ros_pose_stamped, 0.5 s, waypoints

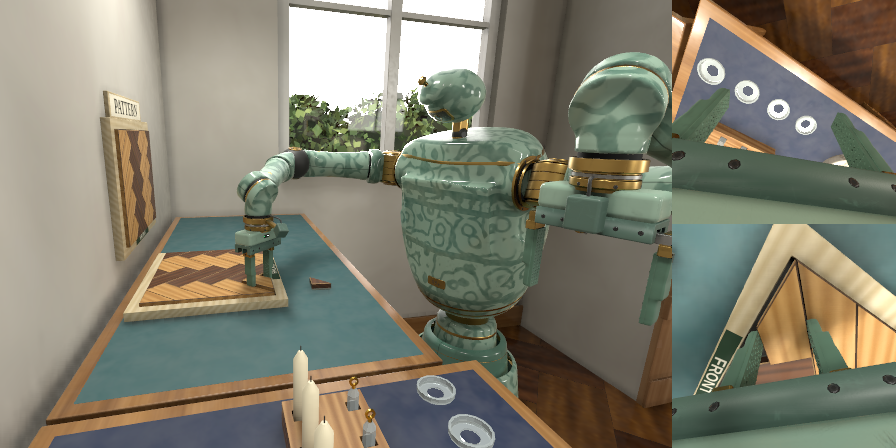R 597 -179 44, 0 0 -100, 91 42 0, 48. L 482 456 213, -1 0 -100, 0 100 0, 110. Base. Camera 949 612 378, -57 -79 -23, -81 58 3
right_pose: {position: {x: 0.5971, y: -0.1790, z: 0.0438}, orientation: {x: -0.538, y: -0.843, z: -0.001, w: 0.001}}
right_gripper: {position: 0.0485}
left_pose: {position: {x: 0.4821, y: 0.4559, z: 0.2133}, orientation: {x: 0.001, y: -1.000, z: -0.002, w: 0.006}}
left_gripper: {position: 0.1100}
base: {forward: 0.0000, left: 0.0000, turn_left: 0.000}

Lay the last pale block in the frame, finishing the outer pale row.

right_pose: {position: {x: 0.5974, y: -0.1790, z: 0.0424}, orientation: {x: -0.538, y: -0.843, z: -0.001, w: 0.001}}
right_gripper: {position: 0.0635}
left_pose: {position: {x: 0.4821, y: 0.4559, z: 0.2134}, orientation: {x: 0.001, y: -1.000, z: -0.002, w: 0.006}}
base: {forward: -0.0001, left: 0.0002, turn_left: 0.000}
